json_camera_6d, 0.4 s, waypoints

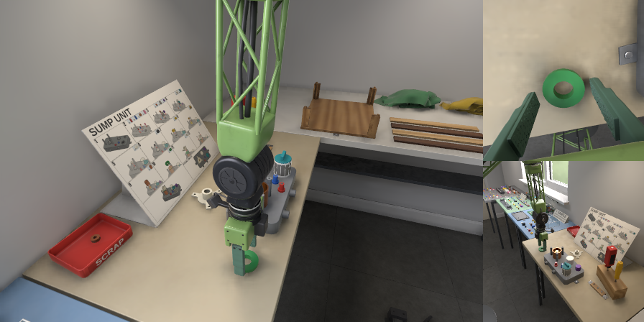R 10 216 637, 2 85 53, 33 -51 79, 71. Camera 546, -2 -85 -53
{"arm": {"position": [0.010, 0.216, 0.637], "rotation": [-0.942, -0.161, 0.294, 0.334, -0.508, 0.794], "gripper": 0.071}}

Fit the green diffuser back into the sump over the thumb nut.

{"arm": {"position": [0.010, 0.225, 0.643], "rotation": [-0.942, -0.163, 0.293, 0.335, -0.509, 0.793], "gripper": 0.071}}
